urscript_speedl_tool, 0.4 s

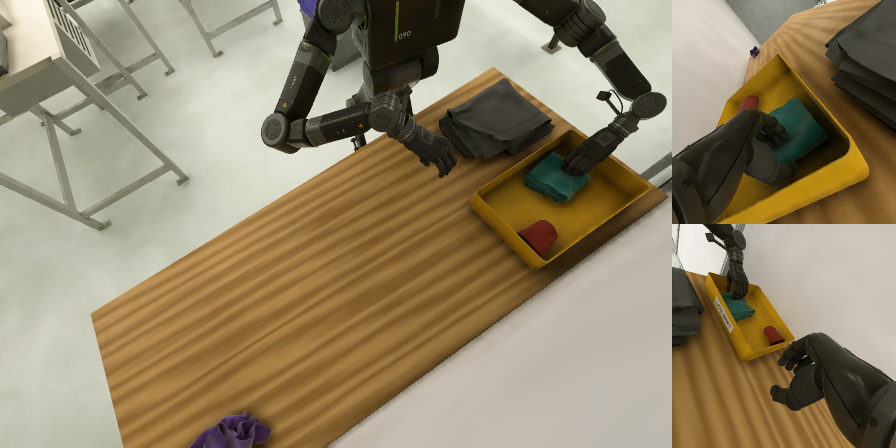R 172 753 500, 19 98 -8, 90 -21 -38, 33, tips 15 23 124, 21 70 125, 4 71 125, -12 70 121, -28 73 109. L 636 950 589, -15 98 -9, 83 17 53, 34, tips 15 -23 125, 21 -72 125, 4 -72 125, -13 -72 122, -28 -74 110. Base. Camera 1786, -12 91 40, 99 14 0

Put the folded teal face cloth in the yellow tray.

speedl(in_tool([0.000, 0.000, 0.000, 0.00, 0.00, 0.00]), a=5) # right
rq_move(169) # right
set_thumb([0.000, 0.000, 0.000]) # right
set_index([0.000, 0.000, 0.000]) # right
set_middle([0.000, 0.000, 0.000]) # right
set_ring([0.000, 0.000, 0.000]) # right
set_little([0.000, 0.000, 0.000]) # right
speedl(in_tool([0.001, 0.012, -0.049, -0.21, -0.02, -0.08]), a=5) # left
rq_move(164) # left
set_thumb([0.000, 0.000, 0.000]) # left
set_index([0.000, 0.000, 0.000]) # left
set_middle([0.000, 0.000, 0.000]) # left
set_ring([0.000, 0.000, 0.000]) # left
set_little([0.000, 0.000, 0.000]) # left
set_base([0.000, 0.000, 0.000])
